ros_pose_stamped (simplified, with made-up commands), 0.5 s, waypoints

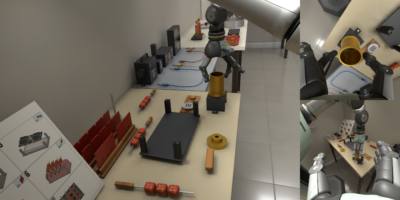R 365 -245 313, 22 96 -16, 97 -22 2, 126, tips 0 -75 145, 23 74 147, 0 74 147, -23 74 147. L 486 -22 135, -1 0 -100, 51 86 0, 66, tips 0 43 145, 23 -99 132, 0 -41 147, -23 -99 133. Base. Camera 28 764 515, 66 -60 -46, -71 -69 -12
right_pose: {position: {x: 0.3649, y: -0.2452, z: 0.3133}, orientation: {x: -0.592, y: -0.482, z: -0.510, w: 0.396}}
right_gripper: {position: 0.1261}
right_thumb: {thumb_x: 0.0000, thumb_y: -0.0753, thumb_z: 0.1451}
right_index: {index_x: 0.0230, index_y: 0.0736, index_z: 0.1467}
right_middle: {middle_x: 0.0000, middle_y: 0.0736, middle_z: 0.1467}
right_ring: {ring_x: -0.0230, ring_y: 0.0736, ring_z: 0.1467}
left_pose: {position: {x: 0.4863, y: -0.0216, z: 0.1351}, orientation: {x: -0.262, y: -0.965, z: 0.001, w: 0.005}}
left_gripper: {position: 0.0660}
left_thumb: {thumb_x: 0.0000, thumb_y: 0.0429, thumb_z: 0.1447}
left_index: {index_x: 0.0230, index_y: -0.0989, index_z: 0.1324}
left_middle: {middle_x: 0.0000, middle_y: -0.0407, middle_z: 0.1465}
left_ring: {ring_x: -0.0230, ring_y: -0.0986, ring_z: 0.1327}
base: {forward: 0.0000, left: 0.0000, turn_left: 0.000}

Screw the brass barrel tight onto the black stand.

right_pose: {position: {x: 0.3648, y: -0.2455, z: 0.3134}, orientation: {x: -0.592, y: -0.482, z: -0.511, w: 0.396}}
left_pose: {position: {x: 0.4882, y: -0.0195, z: 0.1349}, orientation: {x: 0.319, y: -0.948, z: -0.003, w: 0.003}}
left_gripper: {position: 0.0661}
left_thumb: {thumb_x: 0.0000, thumb_y: 0.0425, thumb_z: 0.1447}
left_index: {index_x: 0.0230, index_y: -0.1033, index_z: 0.1283}
left_middle: {middle_x: 0.0000, middle_y: -0.0408, middle_z: 0.1466}
left_ring: {ring_x: -0.0230, ring_y: -0.1025, ring_z: 0.1288}
